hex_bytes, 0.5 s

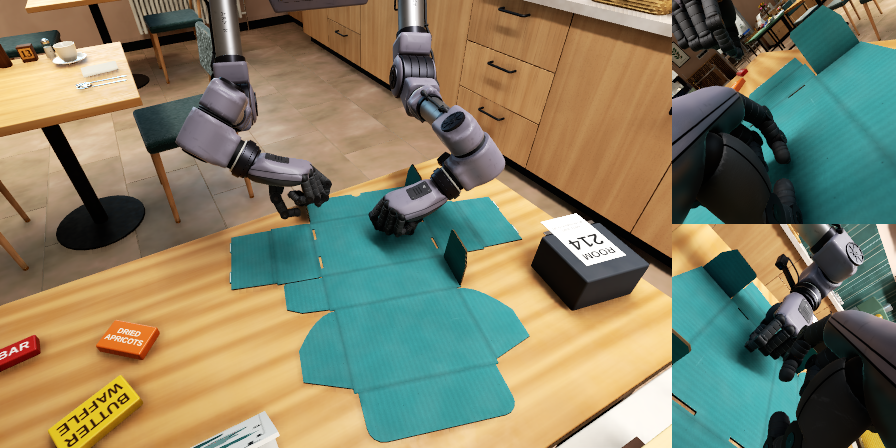R -67 472 577, 32 92 -24, 94 -28 19, 16, tips 15 25 108, 23 67 110, 5 43 75, -11 40 66, -27 37 60. L 86 560 609, -28 96 -8, 94 29 20, 6, tips 16 -31 105, 22 -61 109, 5 -44 74, -11 -40 66, -27 -38 60. Base. Camera 567, -3 66 75, 100 4 0

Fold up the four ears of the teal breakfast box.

4764F0A969065AE7A1D6D800800800800800800800800800800800800800800800800800800800800800DB0800800800800800800800800800800800800800800800800800800
